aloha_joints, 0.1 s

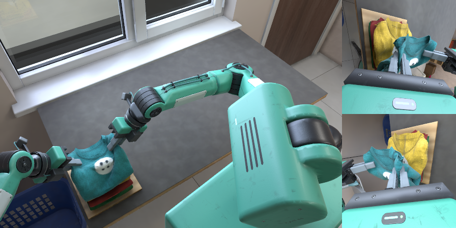R joints 73 23 -75 114 69 -65 89, 509 96 161, 18 61 -78, 4 -79 -61, 6. L joints 81 68 -83 116 110 -59 34, 523 221 160, 9 -62 -78, -17 -78 61, 8. Torso joints 509. Base. Camera 11 262 921, 50 -41 -77, -62 -78 2
[1.407, 1.179, -1.445, 2.024, 1.923, -1.022, 0.585, 0.07, 1.269, 0.408, -1.310, 1.985, 1.204, -1.137, 1.560, 0.06, 0.509, 0.000, 0.000, 0.000]

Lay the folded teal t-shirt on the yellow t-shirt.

[1.390, 1.167, -1.443, 1.996, 1.939, -1.010, 0.559, 0.06, 1.252, 0.415, -1.308, 1.967, 1.205, -1.109, 1.528, 0.06, 0.509, 0.000, 0.000, 0.000]
